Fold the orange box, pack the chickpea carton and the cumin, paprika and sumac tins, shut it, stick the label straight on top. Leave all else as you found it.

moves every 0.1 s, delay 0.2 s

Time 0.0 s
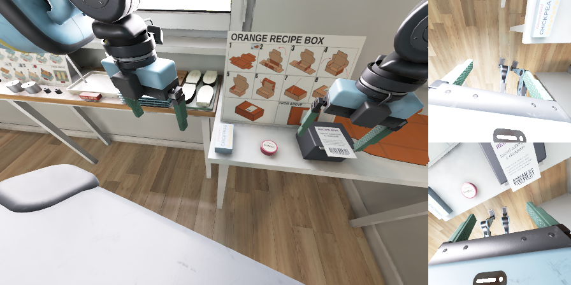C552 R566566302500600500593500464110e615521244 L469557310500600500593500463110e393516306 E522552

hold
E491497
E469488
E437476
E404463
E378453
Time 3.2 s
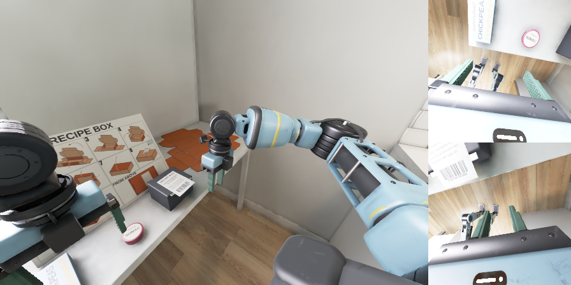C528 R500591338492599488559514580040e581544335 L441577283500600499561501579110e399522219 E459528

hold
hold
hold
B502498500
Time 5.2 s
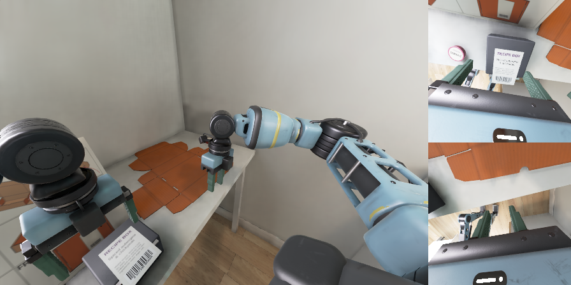C528 R500591338492599488559514580040e580544332 L445578288500600500559500581110e402523221 E459528

B530466494
B528467494
B527470495
B525473495
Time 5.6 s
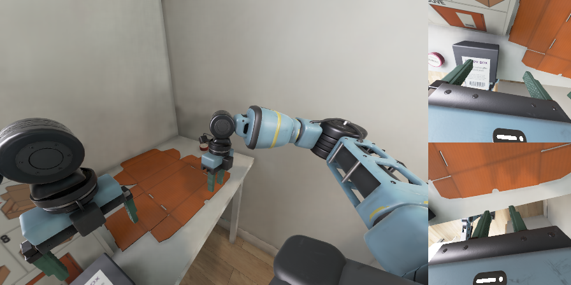C528 R500591338492599488559514580040e581544333 L445578288500600500559500581110e402523221 E459528

B521476496
B518480497
B515484497
B511488498
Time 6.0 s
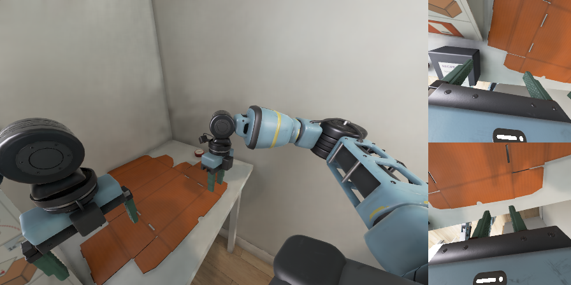C528 R500591338492599488559514580040e581544335 L445578288500600500559500581110e402523224 E459528

B507491499
B504496499
hold
hold
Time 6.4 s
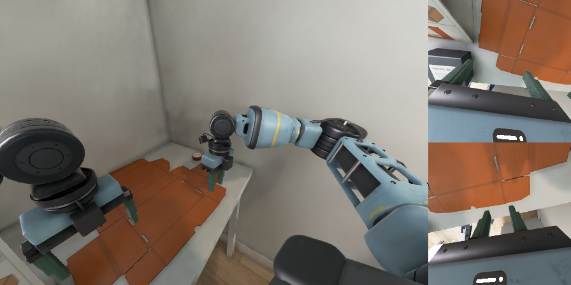C528 R500591338492599488559514580040e581544335 L445578288500600500559500581110e402523223 E459528

hold
hold
hold
hold
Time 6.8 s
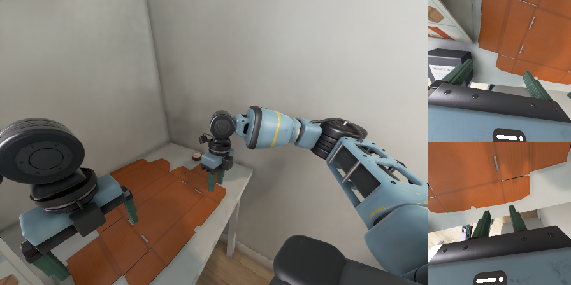C528 R500591338492599489559514580040e581544335 L445578288500600500559500581110e402524224 E459528

hold
R500503500e498515501 L500503500e496517502
R500511500e495539503 L501511500e493547509
R500519500e492554503 L500519501e494566512
R500519500e491556502 L500519501e498567513
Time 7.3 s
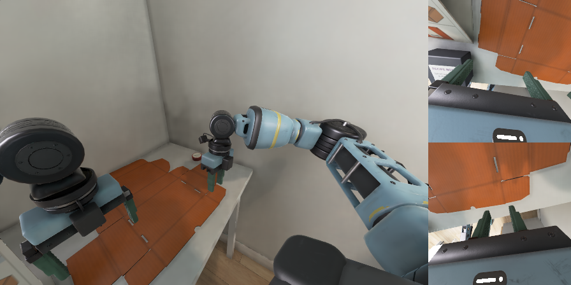C528 R500591338492599489559514580040e581546335 L445578288500600500559500581110e401526225 E459528

R500513500500500500500e490546500 L500512500e503555511
Re490533499 Le506540509
hold
hold
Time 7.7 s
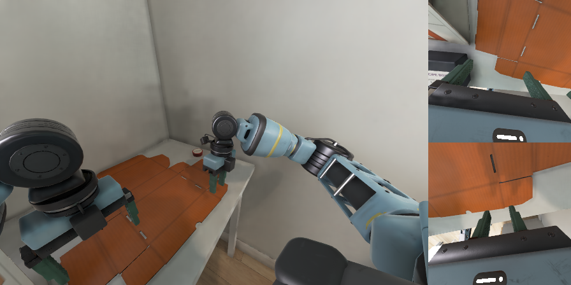C528 R501591336492599488559514580040e579561334 L446578287501600500559500581110e402546228 E459528

hold
E508504
E531518
E560534
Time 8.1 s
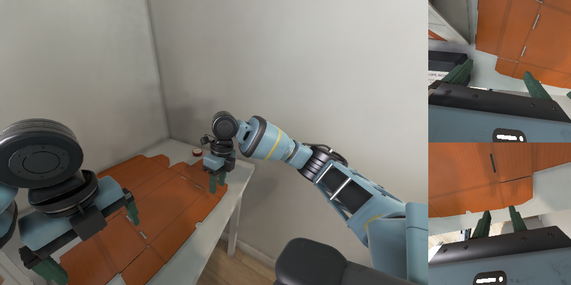C528 R501591336492599488559514580040e577564334 L446578287500600500559500581110e402550229 E459528

E578545
E575543
E551529
hold
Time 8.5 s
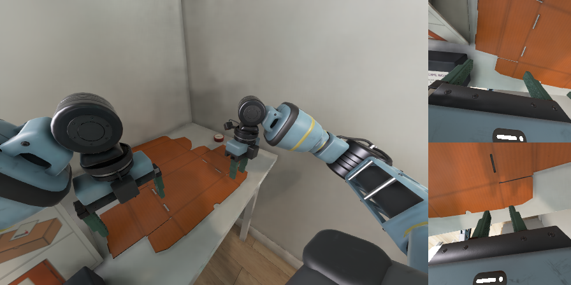C535 R523588334490599490573514566040e597562317 L459575297500600500574500568110e405547249 E471535

hold
hold
hold
hold
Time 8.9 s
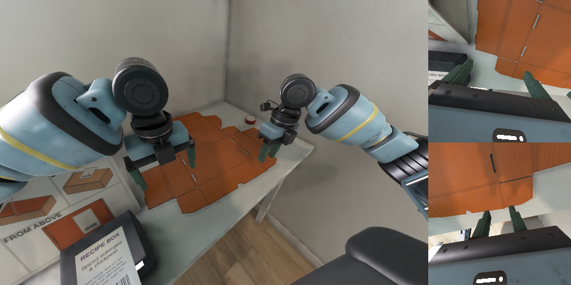C541 R541586329488599492584514553040e612559300 L472573304500600500584500554110e410545266 E481540

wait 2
Le496490498
Le493476496
Le493469495
Le494468494
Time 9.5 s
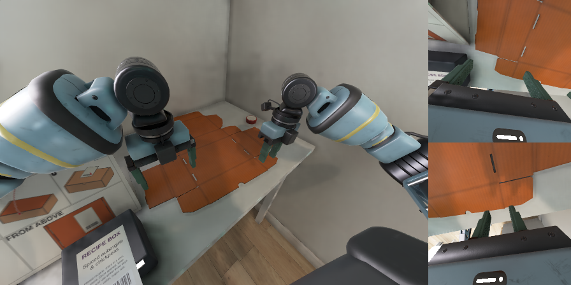C541 R542586329488599492584514552040e612560299 L472573304500600500585500553110e410543266 E481540

Le497467494
Le498468492
Le500468492
L499500500e503468492
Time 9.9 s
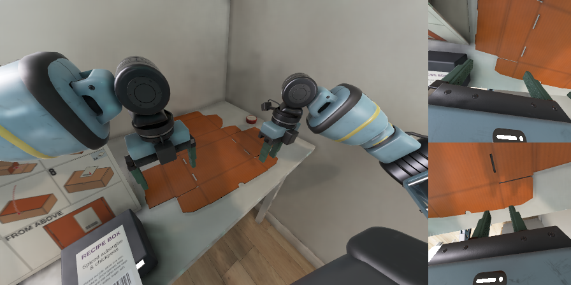C541 R542586329488599492584514552040e612559299 L472573304500600500585500553110e408529264 E481540

Le506468492
Le506475493
hold
hold
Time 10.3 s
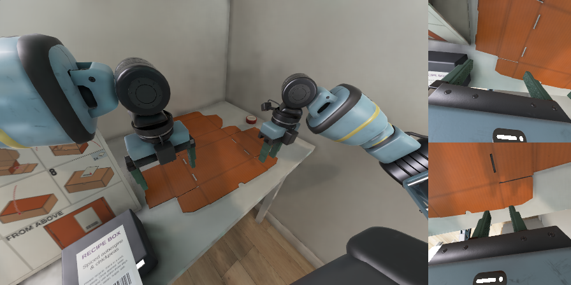C541 R542586329488599492584514552040e612559299 L472573304500600500585500553110e409515260 E481540

hold
R518499508e513491492 L507507518
R537498515e523487485 L514515535
R545499518e524489483 L518519541
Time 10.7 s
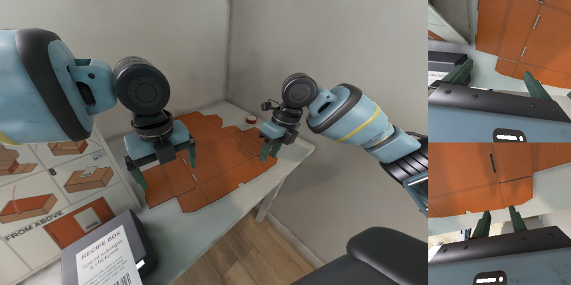C541 R542586329488599492584514552040e612559299 L472573304500600500585500553110e410512259 E481540

R540500516500501500500e519492485 L517519542
R524499510 L516518542501501500500
L515516538
L509511523
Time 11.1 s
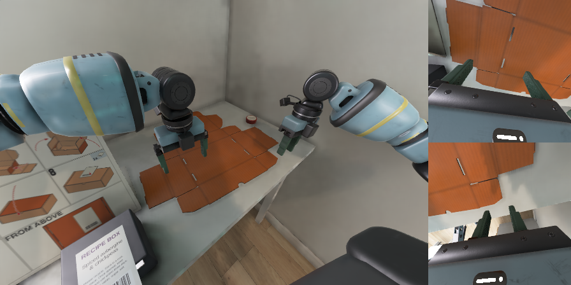C541 R560585337488599492584514552040e621555293 L480581323500600499585500553110e423519267 E481540

L503504508501500501500
hold
hold
L501519503
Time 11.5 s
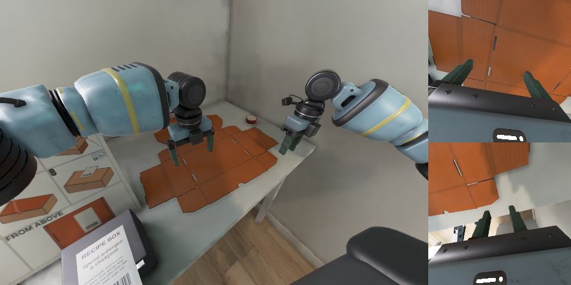C541 R561585337488599492584514552040e622554292 L483585331500600499585500552110e434525271 E481540

L503536505501500499500e504518505
L503535503e502516503
L500521501e501511503
L500510500e500506501
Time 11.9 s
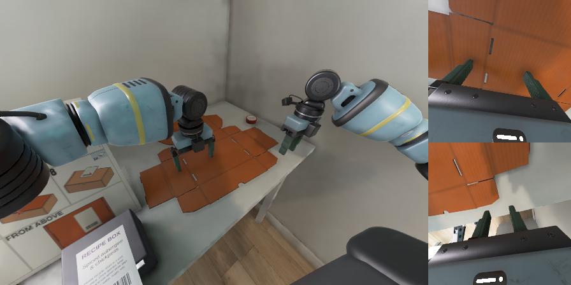C541 R561585337488599492584514552040e622554292 L484594332500600500585500553110e435529272 E481540

Le500504501
hold
hold
L500507500
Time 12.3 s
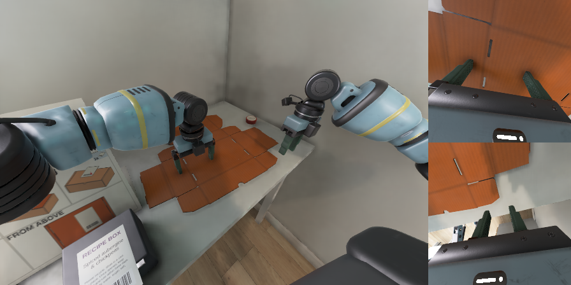C541 R560585337488599493584514552040e622554293 L484596333500600501585500553110e435531273 E481540

R500500501 L501505499
L508505492
L516505485
L521505480
L521505481
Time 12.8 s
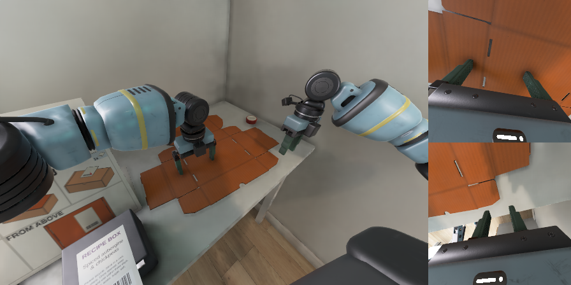C541 R561585337488599492584514552040e622554292 L485596331500600501585500553110e435531273 E481540

L514505488
hold
hold
hold
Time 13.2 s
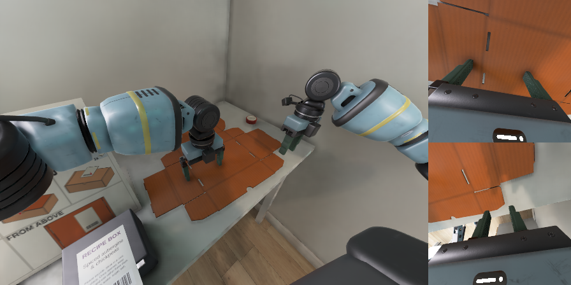C541 R561585337488599493584514552040e622554292 L491596325500600501585500553110e436530273 E481540

L510505491e504498501
L517505486e507497501
L515506488
hold
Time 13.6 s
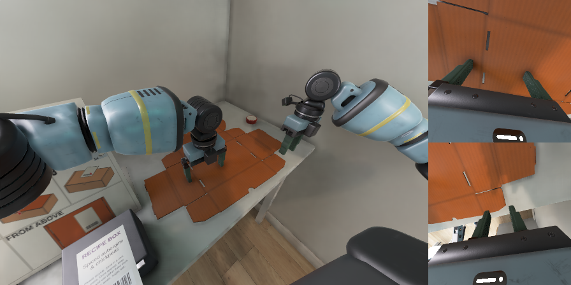C541 R561585337488599493584514552040e622554292 L493596324500600501585500553110e437529272 E481540

hold
hold
R499519505500497500500 L502508498
R498536510501495500500 L502510498
R498534508500496500500
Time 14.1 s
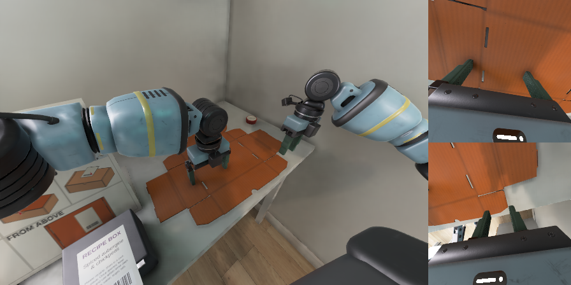C541 R561585337488599493584514552040e622554292 L496596322500600501585500553110e438528273 E481540

R500520503
R500509501
hold
hold
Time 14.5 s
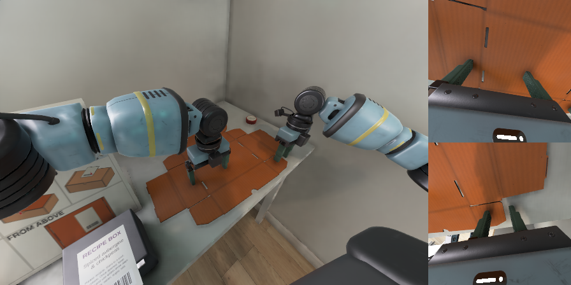C541 R560597340489599492582514556039e621558292 L496596322500600501585500553110e438529273 E481540

R497505497 L502513498
R494503493 L502514498
R492502491 L502515498
R491500493
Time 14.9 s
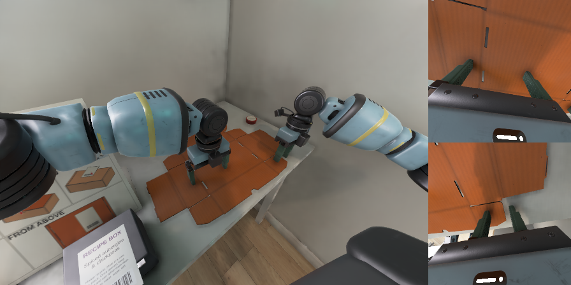C541 R560597340489599493582513556040e621559293 L496596322500600501585500553110e438529273 E481540

R493495496
R493488497
R490480494
R488477493
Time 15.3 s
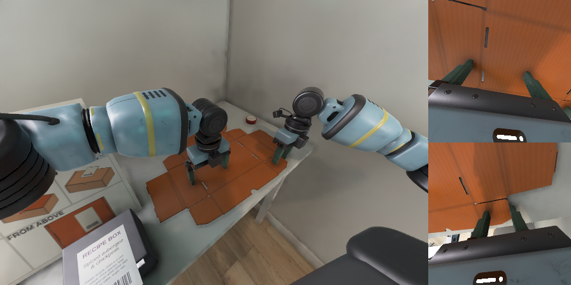C541 R558597338490599493582512556043e621559293 L495596322500600501585500552110e437529273 E481540

R498489500499499502506
R509506508
R513521510
R506526506
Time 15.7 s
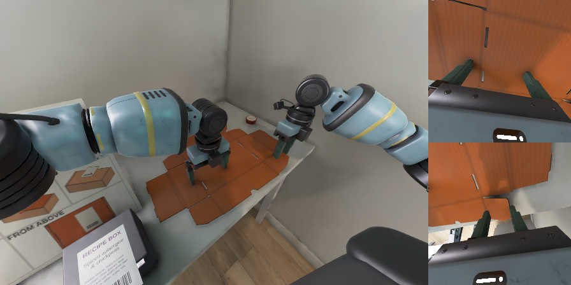C541 R556588336489599493582513556040e620557295 L496596322500600501585500552110e438529273 E481540

R497514499
R490497494
R487483493
R485476492
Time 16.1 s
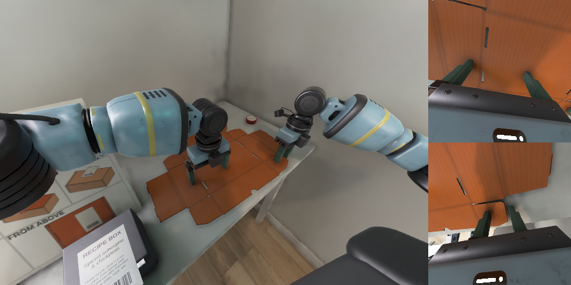C541 R559596338489599492582514556040e621559292 L496596322500600501585500552110e438529273 E481540

R477475486e491493510
R470479481e490489511
R468488480e489491511
R466498479e485498512
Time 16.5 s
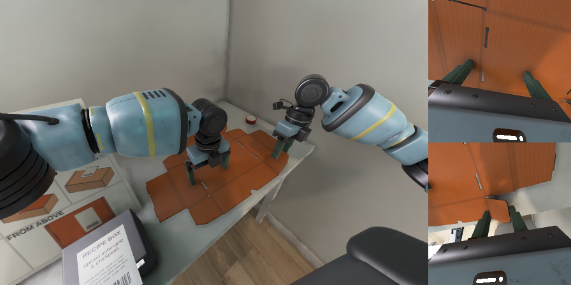C541 R554588335489599494582512556041e618557296 L495596322500600501585500552110e437529273 E481540

R471511482
R478521487
R487527492
R494528497
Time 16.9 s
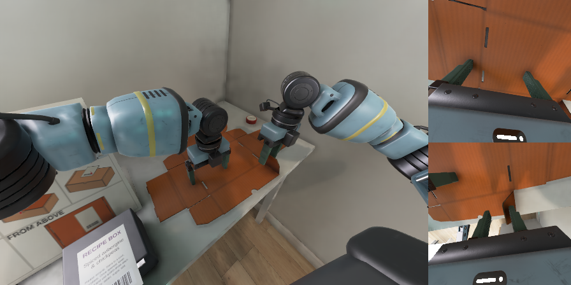C541 R539585325489599493582513556040e613555300 L496596322500600501585500552110e438529273 E481540

R498522500
R502511501
R512492497501500499500
R525477491502500496461
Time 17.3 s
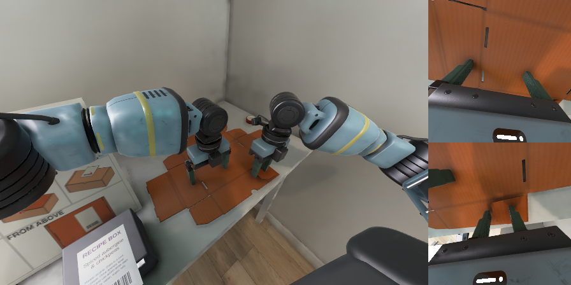C541 R535595322489599493582514556039e612560300 L496596322500600501585500552110e438529273 E481540

R537477485503500495500
R543489484504500494500
R539500495503500494500
R527505509502500495500
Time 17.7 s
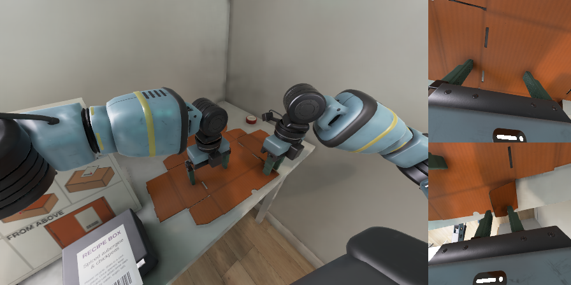C541 R542589319492600496582509557033e619555296 L496596322500600501585500552110e438529273 E481540

R509501517
R494493521e489499512
R485485523e480495520
R483482525e479490521
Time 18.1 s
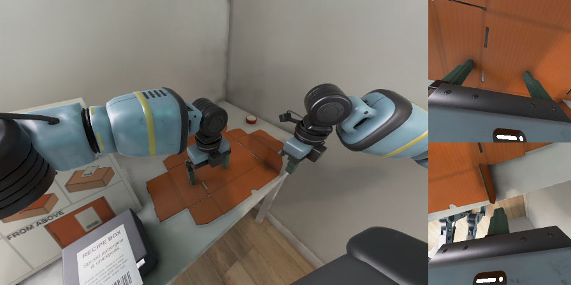C541 R557588319500600500582500557000e625553290 L496596322500600501585500552110e437529273 E481540

R480486529e477486521
R479492531e477485519 L503515498
R480500530e479488516
R483508526e483495512
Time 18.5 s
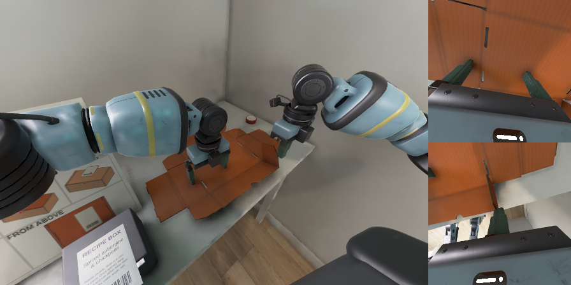C540 R550580329501600499582500557000e616549299 L495596323499600502585500553110e437529273 E481540

R488511518
R494510514500500501540
R502499522498500502500
R507488534497501503500
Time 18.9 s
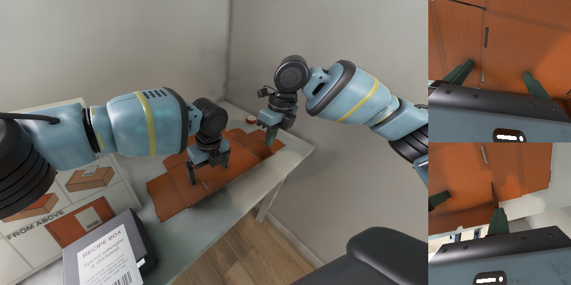C540 R543578339500600500582500557000e609545304 L496596322500600501585500553110e438528273 E481540

R500491543497501504500
R491504545498500504500
R485513546498500503500
R483516545498500503500
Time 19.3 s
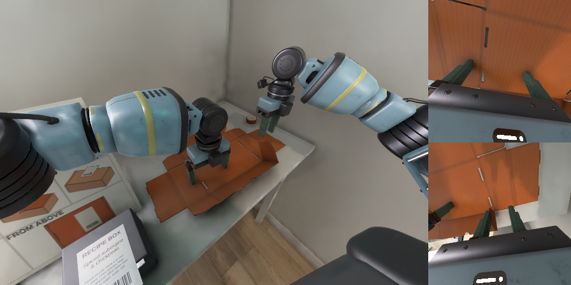C541 R544575352495600497583506556040e603544307 L496596322500600501585500553110e438528273 E481540

R483517541499500503500
R484517538499500502500
R486523532499500502500
R489535525
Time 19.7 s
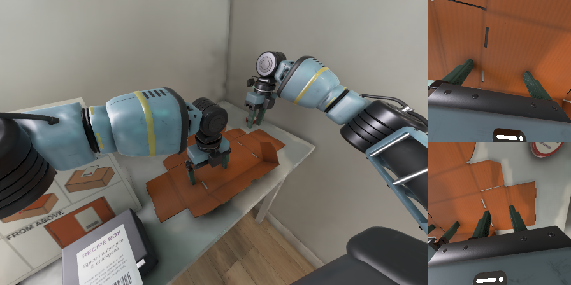C541 R538580369491599493582511556040e586544314 L496596322500600501585500553110e438528273 E481540

R493537516
R497528507e492508500
R499516503e501503499
R500508502
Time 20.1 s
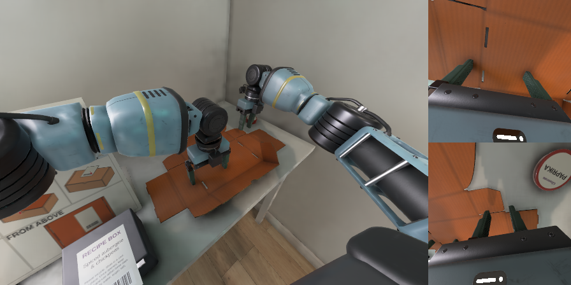C541 R532593381489599492582514556040e570547316 L496596322500600501585500553110e438528273 E481540

hold
hold
R493502498500499501500
R485502495
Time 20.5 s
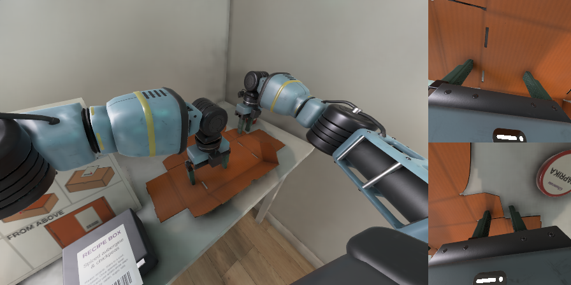C541 R532596382489599493582513556040e570547316 L496596322500600501585500553110e438529273 E481540

R485501494
R489500495
R491495496
R490488495
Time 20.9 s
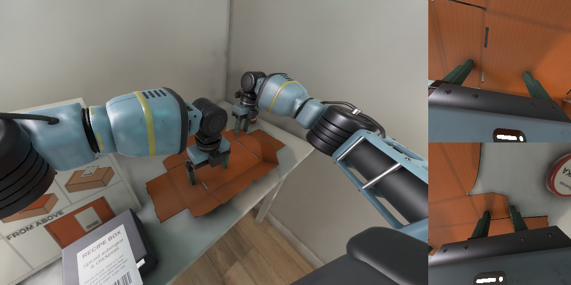C541 R528596380489599493582513556042e570548316 L496596322500600501585500553110e437528273 E481540

R486480492
R486478492498499502506
R495490498
R507507506
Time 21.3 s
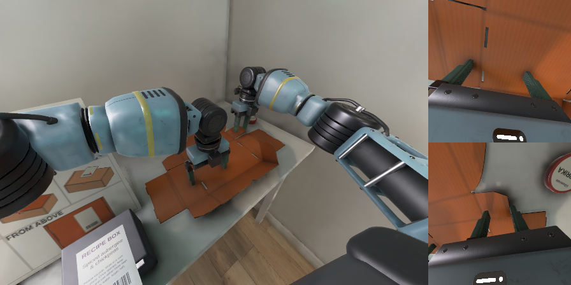C541 R527592379490599494582511556044e571546316 L495596322500600501585500553110e437528273 E481540

R513522510
R506527506
R497516499
R490497495
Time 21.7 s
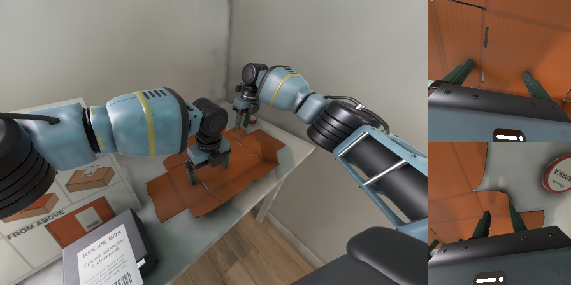C541 R528591380488599493581514557040e569546316 L496596322500600501585500553110e438528273 E481540

R488483493
R484477490
R476476485
R471478482e497490500
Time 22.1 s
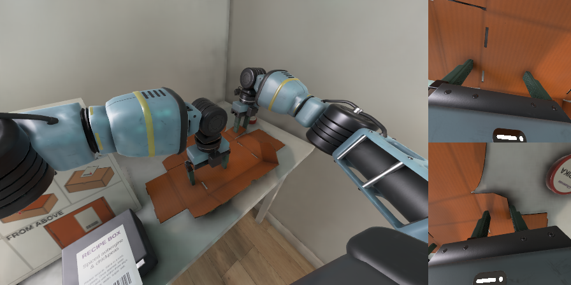C541 R527592379489599494582513557043e570547316 L495596322500600501585500553110e437528273 E481540

R468487479499500500500e496494500
R467498478e495500500
R471512481e493509501
R477522486e495513500
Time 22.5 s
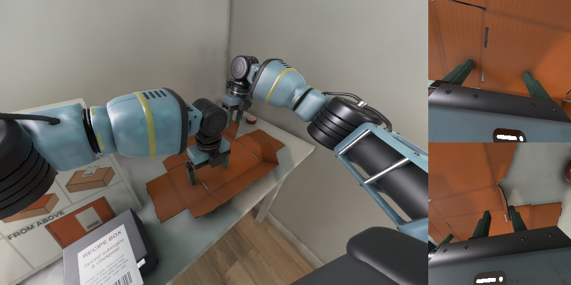C541 R517583373489599493581513557040e569543316 L496596322500600501585500553110e438529273 E481540

R487528493
R495529498
R499522500
R501510503501500500500
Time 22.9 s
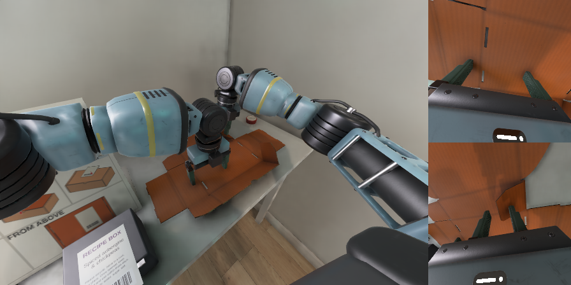C541 R505590364489599493581513557040e567548316 L496596322500600501585500553110e438529273 E481540

R504491509504500500500
R508478512506501499500 L503514498
R515482497505500496500 L503510498
R521499479502500493500 L503506498
